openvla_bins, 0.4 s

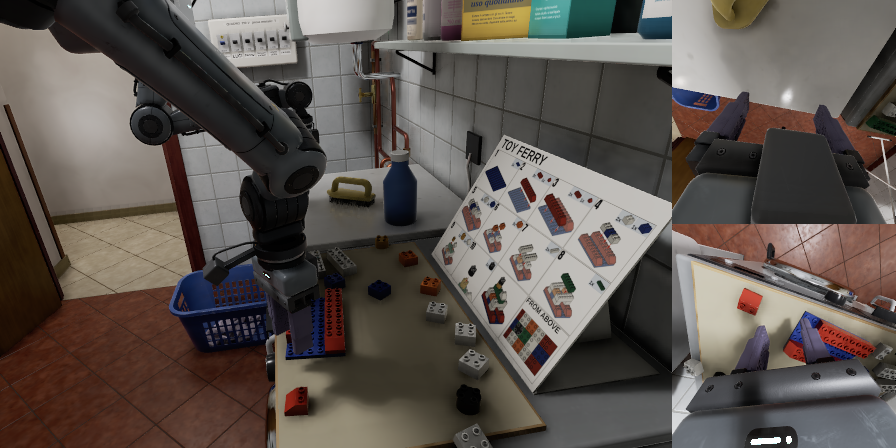R -64 158 612, 7 91 40, -60 -29 75, 45. L -86 -144 1178, 7 91 40, 17 39 -91, 94. Base. Camera 474, -7 -91 -40

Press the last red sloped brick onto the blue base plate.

131 161 101 135 215 167 122 128 128 128 128 128 128 255 128 128 128
